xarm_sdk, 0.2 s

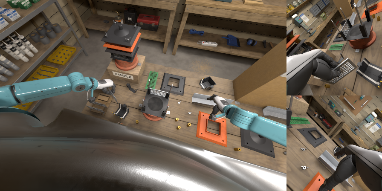R 428 -298 153, 7 1 -100, 99 9 7, 96, tips 15 -12 123, 21 106 124, 4 106 125. L 360 304 164, 1 -1 -100, -84 54 -1, 0, tips 15 -40 124, 25 -53 126, 7 -55 125. Base. Camera 89 18 758, 45 13 -88, 27 -96 0
right.set_servo_cartesian([428.2, -297.8, 153.1, 176.1, -0.1, 95.2])
right.set_gripper_position(850)
right.move_thumb(15.0, -12.0, 123.1)
right.move_index(21.2, 105.6, 124.2)
right.move_middle(4.1, 106.3, 125.3)
left.set_servo_cartesian([359.5, 304.3, 164.0, -179.4, -0.2, -122.5])
left.set_gripper_position(0)
left.move_thumb(14.9, -39.5, 124.5)
left.move_index(24.6, -53.0, 125.7)
left.move_middle(6.5, -54.6, 125.1)
base.move(0.0, 0.0, 0.0)

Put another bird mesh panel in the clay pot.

left.set_servo_cartesian([364.0, 273.7, 176.0, -179.0, -0.1, -132.0])
left.move_thumb(16.2, -51.8, 120.3)
left.move_index(22.5, -46.2, 123.4)
left.move_middle(5.8, -50.1, 122.7)
base.move(0.0, -0.1, 0.0)
